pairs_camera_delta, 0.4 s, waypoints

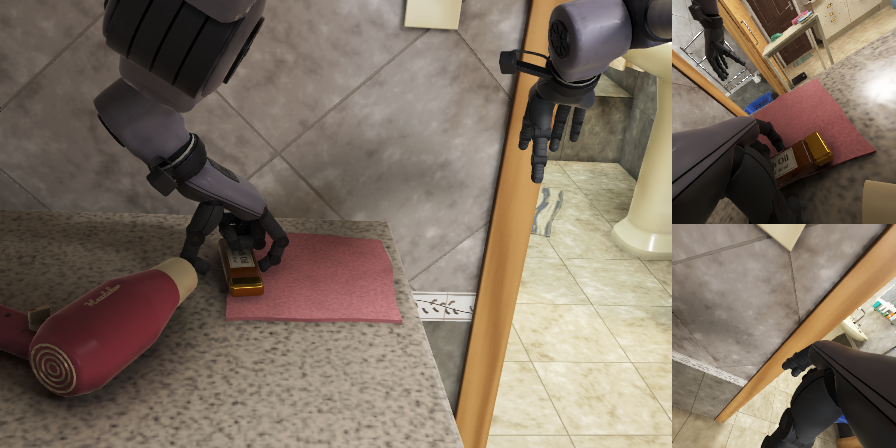R 266 -89 1129, -8 89 44, 14 -43 89, 96, tips 15 -12 123, 26 105 124, 5 106 125, -16 106 122, -40 102 103. L -122 52 999, -8 89 44, -93 9 -35, 35, tips 16 -12 113, 24 -81 114, 5 -44 75, -11 -40 67, -27 -38 59. Camera 506, 8 -89 -44

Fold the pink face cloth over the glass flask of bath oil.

R: position x=+0 y=+0 z=+0 | L: position x=-4 y=+0 z=-1 rotation rx=+0.0 ry=+0.0 rz=+0.1 grip=-1 thumb thumb_x=+0 thumb_y=+0 thumb_z=+0 index index_x=+0 index_y=+2 index_z=+0 middle middle_x=+0 middle_y=-1 middle_z=+0 ring ring_x=+0 ring_y=+1 ring_z=-1 little little_x=+0 little_y=+0 little_z=+0
